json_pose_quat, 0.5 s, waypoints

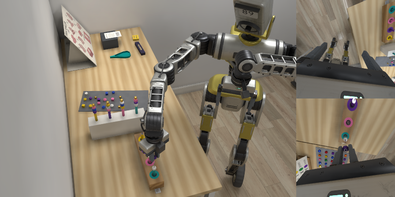R 614 -296 187, 0 0 -100, -84 54 0, 18. L 402 -33 340, 0 0 -100, 0 -100 0, 110. Base. Camera 1224 -125 1113, -69 -21 -69, -28 96 -2
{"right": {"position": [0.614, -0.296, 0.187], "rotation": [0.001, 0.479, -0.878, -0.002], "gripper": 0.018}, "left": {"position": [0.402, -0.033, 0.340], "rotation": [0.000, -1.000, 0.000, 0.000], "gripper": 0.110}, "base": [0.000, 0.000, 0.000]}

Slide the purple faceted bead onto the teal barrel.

{"right": {"position": [0.614, -0.298, 0.176], "rotation": [0.000, 0.478, -0.878, -0.001], "gripper": 0.014}}
